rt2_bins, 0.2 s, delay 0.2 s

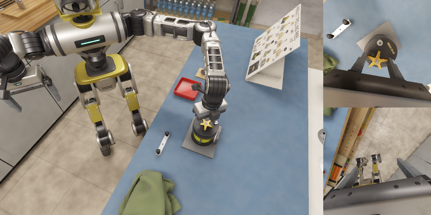R 344 -211 309, 0 0 -100, 0 -100 0, 110. L 526 329 136, 0 0 -100, 2 100 0, 57. Base. Camera 862 25 793, -57 21 -79, 36 93 -2

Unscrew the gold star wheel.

0 128 128 128 128 128 128 0 129 127 128 128 128 218 148 128 128 128
